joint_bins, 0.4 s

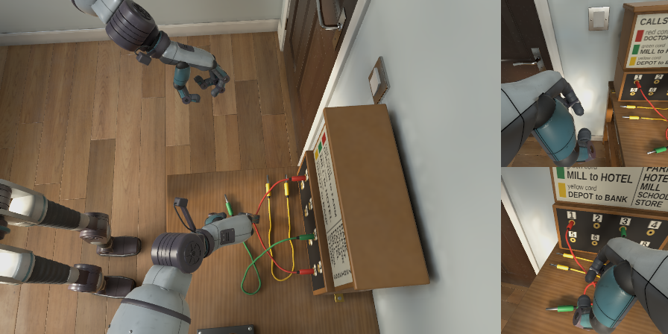R joints 82 42 -93 117 -145 53 -81, 610 37 102, -7 47 -88, 100 4 -6, 14, tips 24 34 134, 26 83 135, 9 54 93. L joints 58 88 -57 137 44 -53 97, 534 318 233, 18 -42 -89, -91 -41 1, 14, tips 24 -34 133, 26 -83 135, 9 -54 93. Torso joints 546. Base. Camera 649 -205 1078, 1 37 -93, 100 3 2

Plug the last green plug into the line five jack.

135 129 109 116 143 78 80 31 128 128 128 128 128 128 128 128 128 128 128 128 128 128 128 128 31 128 128 128 128 128 128 128 128 128 128 128 128 128
